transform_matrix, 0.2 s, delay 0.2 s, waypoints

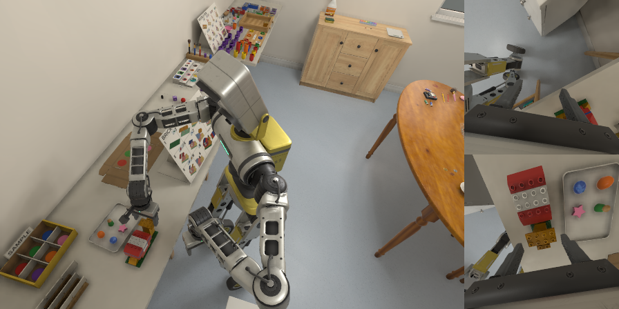R 433 6 899, 0 0 -100, 75 -66 0, 75. L 279 210 947, 0 0 -100, 100 7 0, 74. Base. Camera 421 579 1892, -34 -58 -74, -91 41 10
right matrix: 0.657 0.754 0.001 0.433 0.754 -0.657 0.000 0.006 0.001 0.001 -1.000 0.899; gripper: 0.075
left matrix: -0.068 0.998 -0.004 0.279 0.998 0.068 0.000 0.210 0.000 -0.004 -1.000 0.947; gripper: 0.074
base: 0.000 0.000 0.000

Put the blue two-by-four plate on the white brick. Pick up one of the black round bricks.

right matrix: 0.659 0.752 -0.001 0.425 0.752 -0.659 0.002 -0.011 0.001 -0.002 -1.000 0.938
left matrix: -0.079 0.997 -0.006 0.279 0.997 0.079 -0.003 0.210 -0.003 -0.007 -1.000 0.947
